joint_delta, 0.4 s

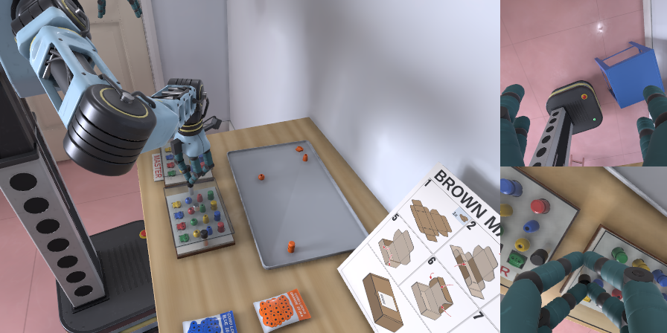R joints 29 84 -64 140 59 -73 128, 276 -271 70, 0 0 -100, 36 -93 0, 0, tips 19 -6 131, 19 6 131, -19 9 131, -19 -3 130. L joints 109 117 -98 125 -92 103 -14, 276 479 246, 0 0 -100, 92 -38 0, 112, tips 19 66 131, 19 -66 131, -19 -66 131, -19 66 131. Torso joints 729. Base. Camera 99 -921 660, 34 68 -65, 90 -45 1

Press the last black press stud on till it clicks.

R501507503507502501501501t500503499i500496497m500494498r500503499 L500500500499500500499500 B500500500
